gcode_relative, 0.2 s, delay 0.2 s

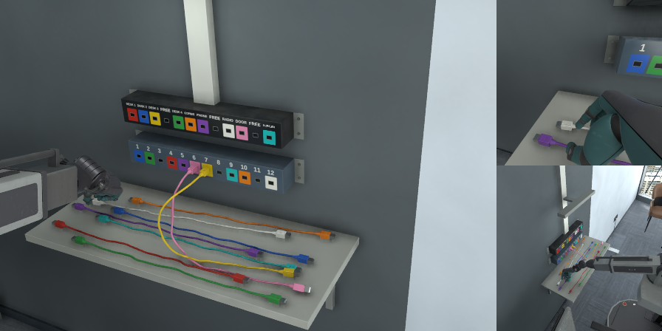R 703 248 51, 3 58 -81, 100 -6 -1, 9, tips 15 28 122, 15 68 123, 6 36 86, -9 31 78, -18 32 71. Base. Camera -254 -810 820, 76 45 -46, 49 -87 -5

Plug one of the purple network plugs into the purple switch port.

G91 G1 X-0.2 Y1.4 Z-0.6 A0.2 B-0.1 C0.2 S9.1
